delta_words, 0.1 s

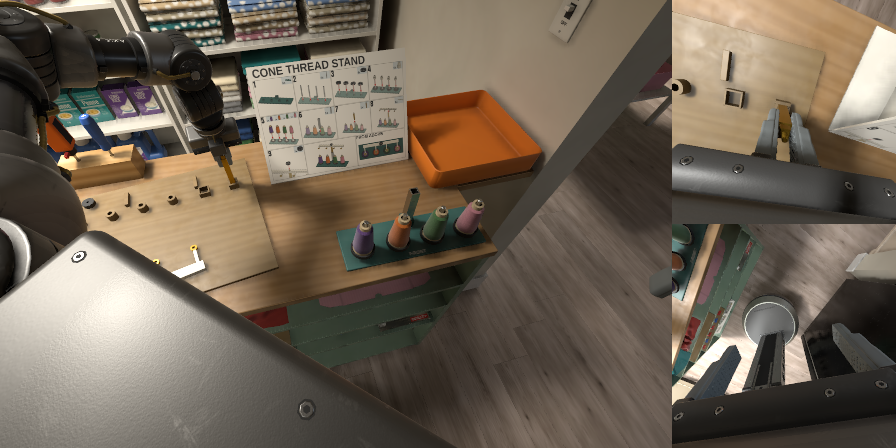R 346 255 90, 0 100 0, 87 0 -49, 110. L -289 562 607, -8 98 19, 93 0 36, 13. Base. Head 29 54. Camera 1524, 0 81 58, 100 0 0

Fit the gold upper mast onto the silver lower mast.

R near 1 tipaway 0 L right 8 up 34 near 2 tipaway 0 close 13 B500500500
